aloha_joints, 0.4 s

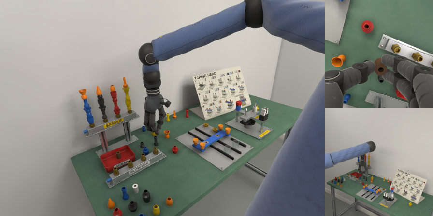R joints 103 15 -112 92 -71 12 45, 796 21 1002, 0 0 -100, -52 85 0, 9, tips 0 -17 176, 15 13 178, -15 17 179. Torso joints 772. Base. Camera 41 272 1495, 84 -32 -44, -39 -92 -7
[1.803, 0.257, -1.960, 1.598, -1.242, 0.211, 0.780, 0.06, 0.000, -0.017, 0.176, 0.015, 0.013, 0.178, -0.015, 0.017, 0.179, 0.772, 0.000, 0.000, 0.000]

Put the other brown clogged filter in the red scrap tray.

[1.774, 0.087, -1.956, 1.449, -1.231, 0.233, 1.052, 0.00, 0.000, -0.010, 0.173, 0.015, 0.009, 0.177, -0.015, 0.009, 0.176, 0.772, 0.000, 0.000, 0.000]
